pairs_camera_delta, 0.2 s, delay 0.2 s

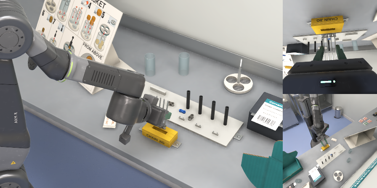R 56 54 1390, 45 7 89, -82 -36 45, 41. Camera 1062, -3 -75 -66

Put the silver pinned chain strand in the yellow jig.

position x=+1 y=+8 z=+6 rotation rx=+0.4 ry=-0.6 rz=-0.1 grip=-10
